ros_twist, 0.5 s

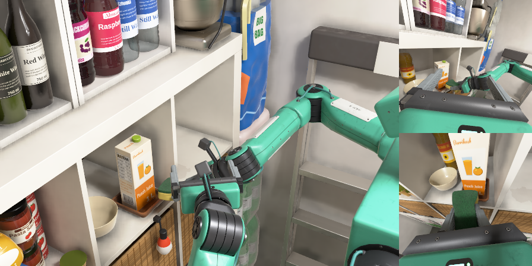R 641 -6 100, 78 26 -56, 30 -95 -3, 43. L 471 139 327, 64 -77 -7, -77 -64 0, 110. Camera 30 825 914, 47 -72 -52, -84 -54 -2

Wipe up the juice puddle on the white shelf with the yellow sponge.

right_twist: {linear: {x: 0.133, y: 0.190, z: 0.023}, angular: {x: -0.03, y: 0.08, z: 0.05}}
right_gripper: {position: 0.041}
left_twist: {linear: {x: -0.001, y: 0.002, z: 0.000}, angular: {x: 0.00, y: 0.00, z: 0.00}}
left_gripper: {position: 0.110}
